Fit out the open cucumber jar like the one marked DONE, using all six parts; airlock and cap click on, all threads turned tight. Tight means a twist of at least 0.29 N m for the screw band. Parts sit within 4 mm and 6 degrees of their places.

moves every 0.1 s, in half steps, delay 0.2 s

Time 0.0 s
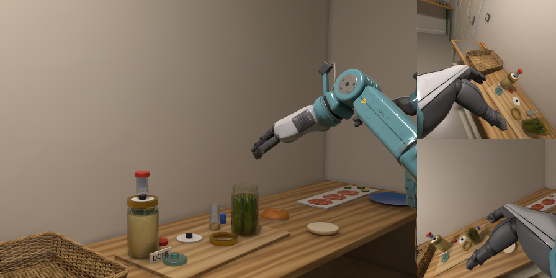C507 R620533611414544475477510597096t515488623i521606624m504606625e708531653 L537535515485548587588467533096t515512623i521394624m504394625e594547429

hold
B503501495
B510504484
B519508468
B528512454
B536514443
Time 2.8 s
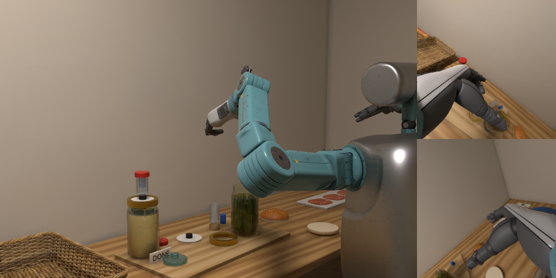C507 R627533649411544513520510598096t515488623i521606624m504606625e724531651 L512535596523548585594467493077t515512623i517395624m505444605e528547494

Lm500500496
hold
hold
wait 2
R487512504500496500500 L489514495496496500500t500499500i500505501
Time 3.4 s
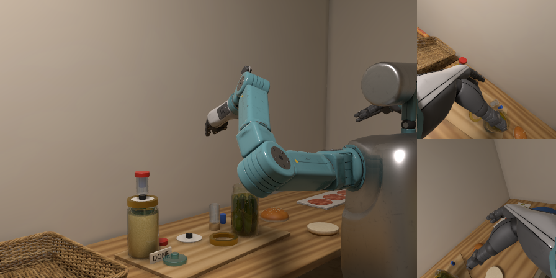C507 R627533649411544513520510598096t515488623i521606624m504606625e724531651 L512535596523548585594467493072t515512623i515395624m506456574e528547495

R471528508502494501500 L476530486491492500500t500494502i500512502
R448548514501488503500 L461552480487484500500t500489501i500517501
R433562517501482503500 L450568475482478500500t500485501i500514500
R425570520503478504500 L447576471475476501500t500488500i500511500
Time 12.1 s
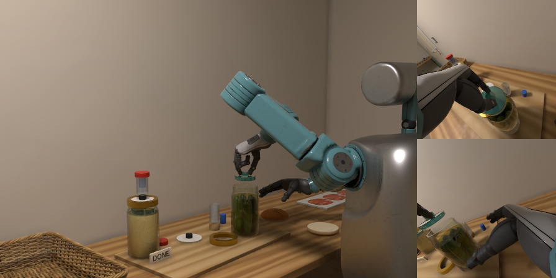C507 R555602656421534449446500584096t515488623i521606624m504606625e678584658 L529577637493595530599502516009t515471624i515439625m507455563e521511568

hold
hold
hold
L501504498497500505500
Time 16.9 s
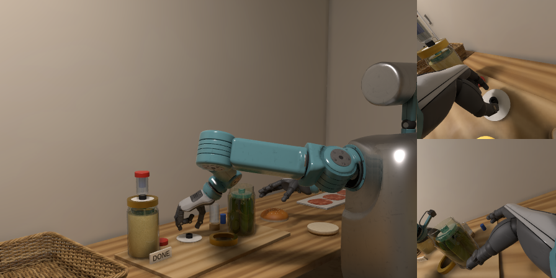C507 R555602656421534449446500584096t515488623i521606624m504606625e678584659 L483619624490594533596500529024t515481624i515426625m507457574e503546549

L502524501
L500516500t500497500i500505500
L500508500t500497500i500505500
Lt499497500i500505500
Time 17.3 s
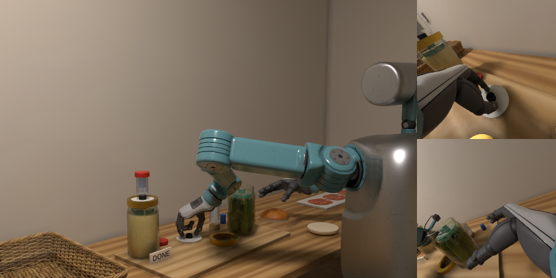C507 R555602656421534449446500584096t515488623i521606624m504606625e678584659 L483624624491594532596500528017t516477624i515432625m507457574e503546552

Lt499497500i500505500
Lt499496500i500505500
Lt500496500i501505500
Lt500496500i500500499
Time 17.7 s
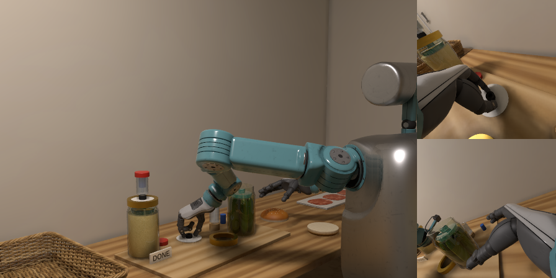C507 R555602656421534449446500584096t515488623i521606624m504606625e678584659 L483624624491594532596500528013t515474624i515436626m507457574e503546552

Lt500496500i500498500
Lt500497499i501505499
Lt500493498i502511497m500500497
Lt500490497i502516495
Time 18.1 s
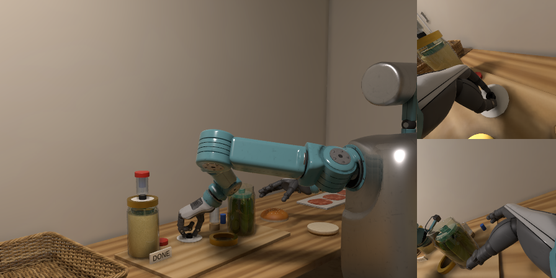C507 R555602656421534449446500584096t515488623i521606624m504606625e678584659 L483624624491594532596500528009t516471624i515437625m507456574e503546552

Lt500488497m500500497
Lm500500497
Li502512496m500500497
L498494499m500500497
L500482500
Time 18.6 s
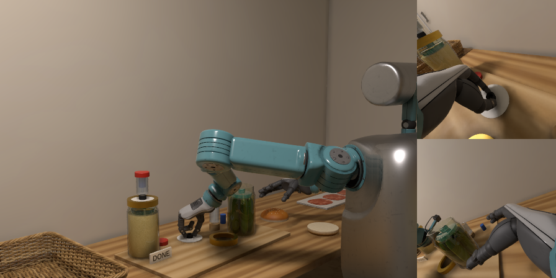C507 R555602656421534449446500584096t515488623i521606624m504606625e678584659 L483624624491594532596500528007t516471624i516441625m507456571e503546552

L504458502t501492498i501508498m500500497
L510432503502502501500t501495499i501505499m500500497
L518412505m500500497
L528404507500504500500m500499498
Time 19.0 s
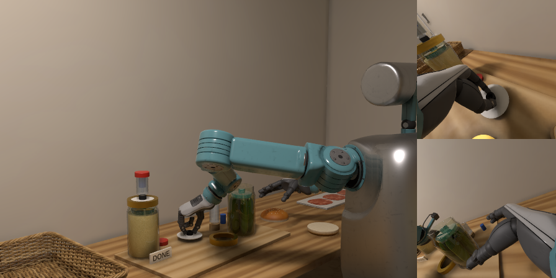C507 R555602656421534449446500584096t515488623i521606624m504606625e678584659 L483620624491594532596500528007t515471624i516440625m507456568e503546550

L538406513498504499500i501506498
L548410515500506500500t501493498i501508497
L557414516500506500500t501492498i501509497m500500499
L563418516t501495499i500505499
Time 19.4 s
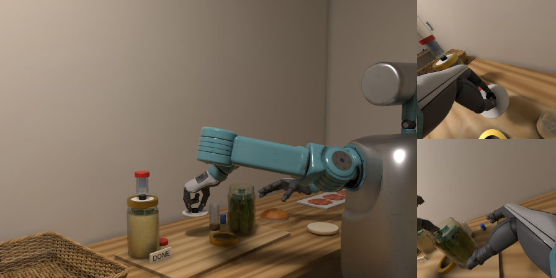C507 R555602656421534449446500584096t515488623i521606624m504606625e678584659 L489601626492594533597500525008t515471624i516440625m507455565e504542547

L569424519500504500500e519446530
L574430522500506500500t501493498i501506498e521448533
L580438523498506499500t501492498i501508497
L586448526498504499500t501493498i501507498
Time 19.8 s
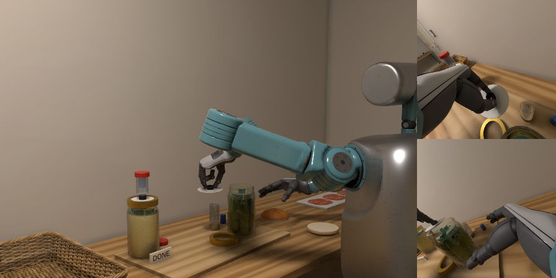C507 R555602656421534449446500584096t515488623i521606624m504606625e678584659 L502584630492594533598500522009t515472624i516440626m507455564e507531551

L587470526501504498500t501495499i501505499
L585498523501504498500m500500501
L565522517500504500500t501494499i501507498
L538536510t501495499i501506498
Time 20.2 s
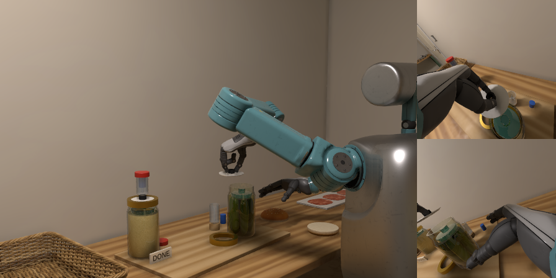C507 R555602656421534449446500584096t515488623i521606624m504606625e678584659 L519573635494594533598500518008t516471624i516440625m507455564e514519560

L513534505501502498500
L502522501
L500510500i500505499
L500504500
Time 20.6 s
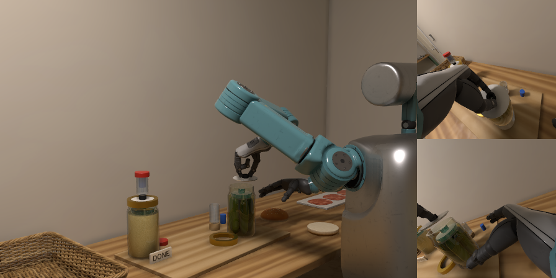C507 R555602656421534449446500584096t515488623i521606624m504606625e678584659 L529579637494594534599500517009t516472624i516440625m507455565e517516568

hold
hold
hold
L494482499e496502491
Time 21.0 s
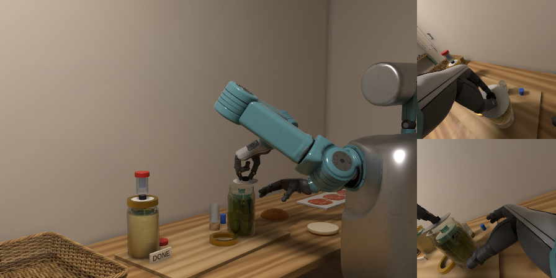C507 R555602656421534449446500584096t515488623i521606624m504606625e678584659 L529580637495594534599500516009t516472624i515440626m507455565e517517568

L487468498e493502483
L484486496
L482516495498500499500
L487524498
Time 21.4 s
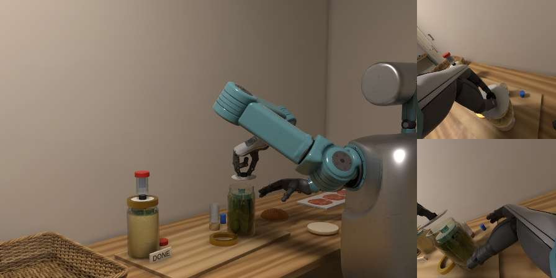C507 R555602656421534449446500584096t515488623i521606624m504606625e678584659 L527576637495594534599500516009t516472624i515440626m507455565e516517566

L496514500
L500506500
hold
L500502500
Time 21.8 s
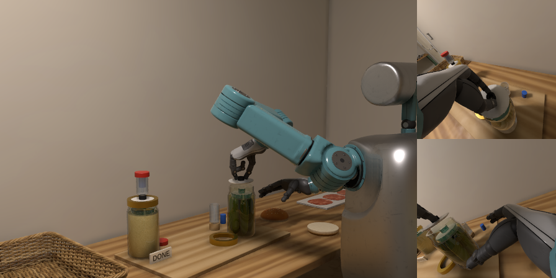C507 R555602656421534449446500584096t515488623i521606624m504606625e678584658 L525580637495594533599499516009t516472624i515440626m507455565e515519566

hold
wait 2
L500508500499502502500
L500516500
L500518500
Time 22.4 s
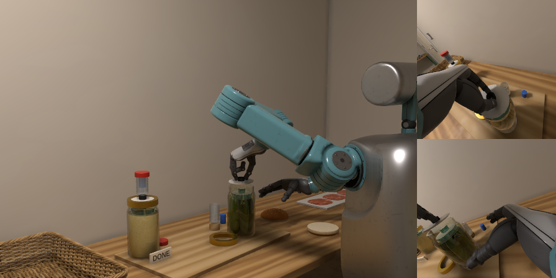C507 R555602656421534449446500584096t515488623i521606624m504606625e678584658 L525580637495594533599499516009t516472624i515440626m507455565e515519566

L500514500
hold
Lt499495499
hold
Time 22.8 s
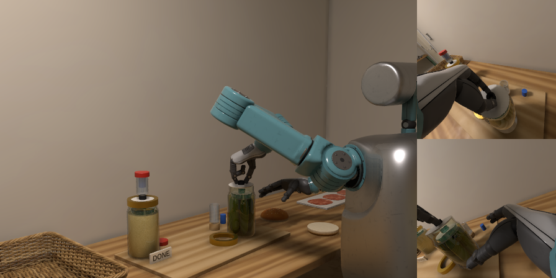C507 R555602656421534449446500584096t515488623i521606624m504606625e678584658 L525584637495594533599500515009t516472624i515440626m507455565e514520567

hold
Lt500496499i501503499m500501501
Lt500505502i500490502m499502512
Lt500519503i501476503m498495536
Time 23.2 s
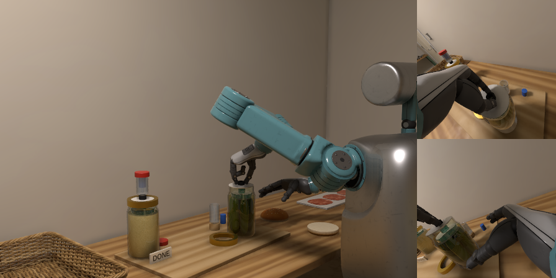C507 R555602656421534449446500584096t515488623i521606624m504606625e678584658 L525584637495594533599500515009t515472624i516440626m507455565e514520567

Lt499533500i501464500m496460556
Lt499535498i502467498m496444549
L500504500t500525496i505476495m499450525
Lt501514497m501473504
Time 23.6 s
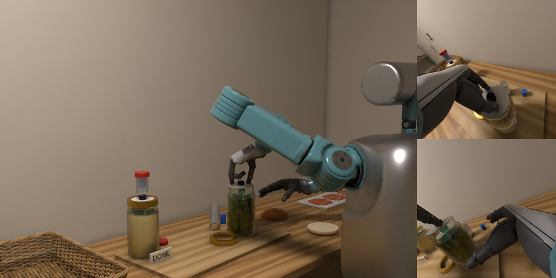C507 R555602656421534449446500584096t515488623i521606624m504606625e678584658 L525583637495594533599500515036t515486627i516419629m505452600e514520567

Lm501482501
Li501498500m501487500
Li500501501m500492500
Li500501500
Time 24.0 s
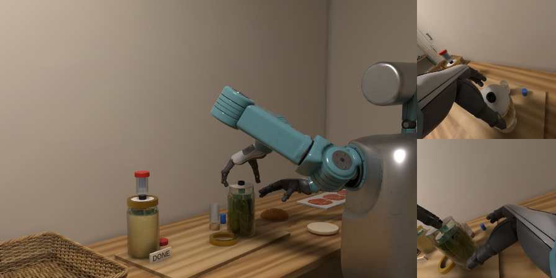C507 R555602656421534449446500584096t515488623i521606624m504606625e678584658 L525584637495594533599500515096t515512623i521395624m504400625e514520567

Li501500500
Li500498499
Li500498500
hold
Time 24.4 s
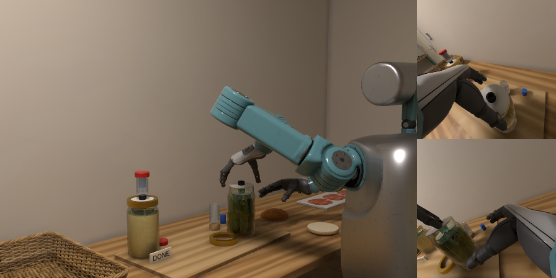C507 R555602656421534449446500584096t515488623i521606624m504606625e678584658 L525584637495594533599500515096t515513623i521396624m504394625e514520567

hold
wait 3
R495506497 L500480500
R488512494 L498460499499502502500
R480518487 L492442489495510502500
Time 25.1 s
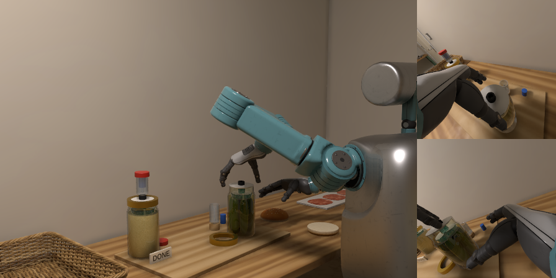C507 R555602656421534449446500584096t515488623i521606624m504606625e678584658 L525584637495594533599500515096t515513623i521394624m504394625e514520567

R471524483 L480440478490520502500
R458526476500498500500e461532476 L467474463487528503500
R452526471e452532471 L457520451487530504500
R447522468e447524471 L458556454485532503500
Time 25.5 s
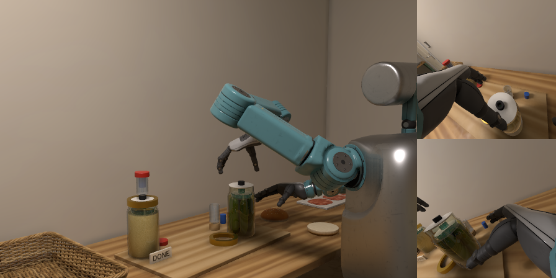C507 R550606653421534449446500584096t515488623i521606624m504606625e674587656 L523572633497596529600502505096t515513623i521394624m504394625e514518560

R447514468 L467570463485532503500
R451508468 L474576471485534503500
R456502471 L479578476485534503500
R465502476 L481584479485534503500
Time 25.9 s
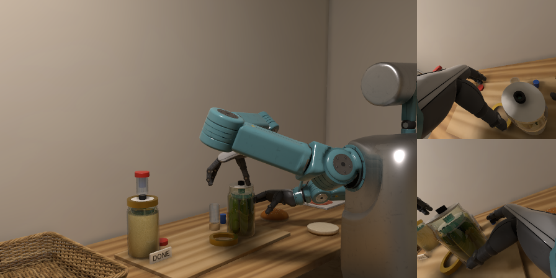C507 R539610646422534448445500583096t515488623i521606624m504606625e663592650 L515584624500598519598504482096t515513623i521394624m504394625e507532547

R473500482 L484588483485534503500
R480500487 L488594487485532503500
R481500488 L491594491485530503500
R481500488 L496578496489524504500
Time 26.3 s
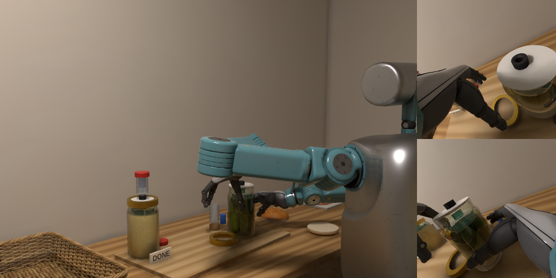C507 R531610641422534448445500584096t515488623i521606624m504606625e655593645 L511605619501600506589502455096t515513623i521394624m504394625e503551538

R485500490 L499554497495514502500
R488498492 L500528500497506501500
R495500497 L500512500
hold
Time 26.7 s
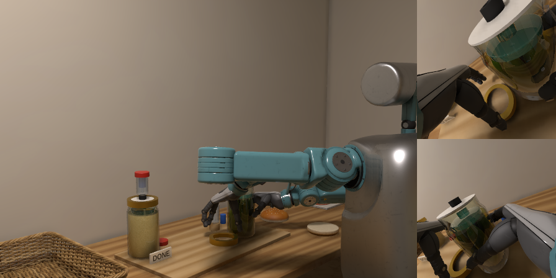C507 R528610639422534448445500584096t515488623i521606624m504606625e652593643 L510617618500600500583500445096t515513623i521394624m504394625e503553538

hold
hold
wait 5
L500510500
L500520500
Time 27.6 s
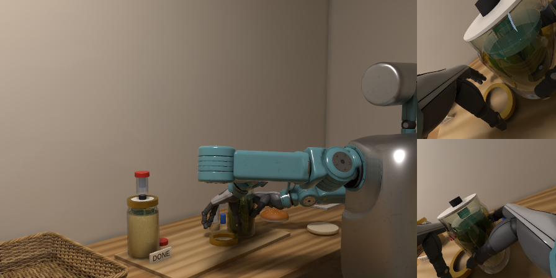C507 R528610639421534448445500584096t515488623i521606624m504606625e651593643 L510617618500600500583500444096t515513623i521394624m504394625e503553538

L499526502
L500528500501502498500
L500524500e498506504
L500518500500500500500e497504505
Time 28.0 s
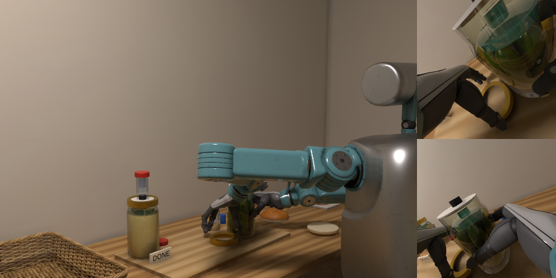C507 R528610639421534448445500584096t515488623i521606624m504606625e651593643 L510622619500600500583500444096t515513623i521394624m504394625e503552540

L500510500e499498506
hold
L500502500
hold
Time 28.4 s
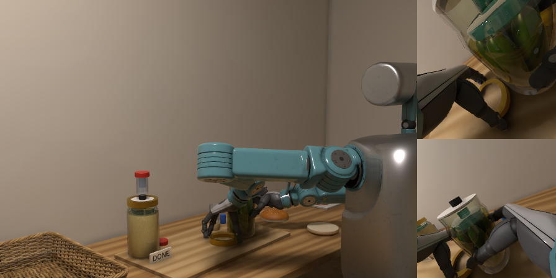C507 R528610639421534448445500584096t515488623i521606624m504606625e651593643 L510625618500600500583500444096t515513623i521394624m504394625e503552541

hold
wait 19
Rt500505501i500495501m500495500 Lt500490501i500509501m500505500
L500502500
Rt500503501i500495501m500495500 Lt500491501i500508501m500505500
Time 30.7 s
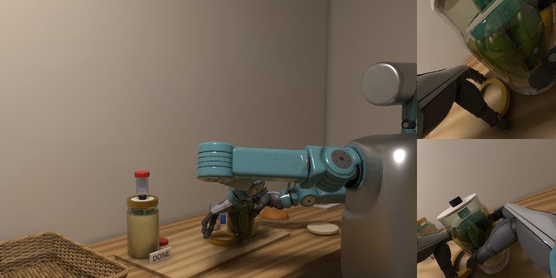C507 R528610639421534448445500584096t515488623i521606624m504606625e651593642 L510625618500600500583500444096t515513623i521394624m504394625e503552541

Rt500502500i500494500m500495500 Lt500496500m500505500
Rm500495500 Lt500499500i500500501m500505500
Rt500501500i500498500m500495500 Lm500505500
Ri500502500m500495500 Lt500499501i500501500m500505500
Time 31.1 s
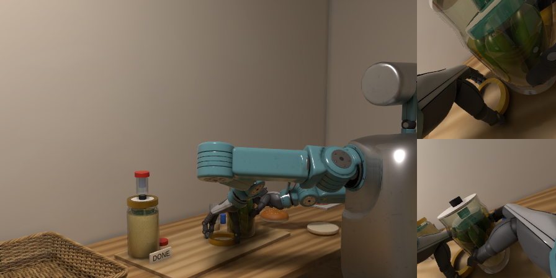C507 R528610639421534448445500584092t515492624i521598625m504600625e651593642 L510625618500600500583500444088t515504624i521402625m504400625e503552541

Rt500509502i500495501m500498500 Lt500490501i500505500m500502500
Rt500524503i500485501m500494500 Lt500475501i500513501m500505500
Rt501536501i499477501m500490500 L498498499t501463498i499520501m500509500
Rt501538501i499477501m500488500 L496486494t501462498i499523502m500512500
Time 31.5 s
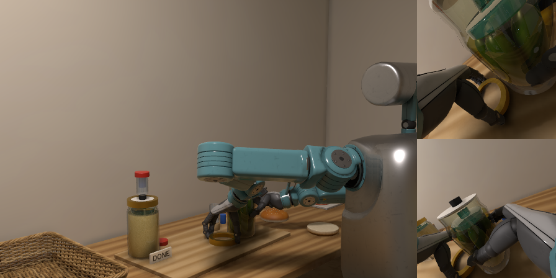C507 R528610639421534448445500584090t515492624i521597625m504597625e651593642 L510625619500600500583500444086t516503624i521402625m504403625e503552541

Rt501538500i499476501 L491472487t502463497i499525501m501514500
Rm500487500 L483450476500498500500m501514500
Rt502537500 L479430467500494500500
L481414466500486500500
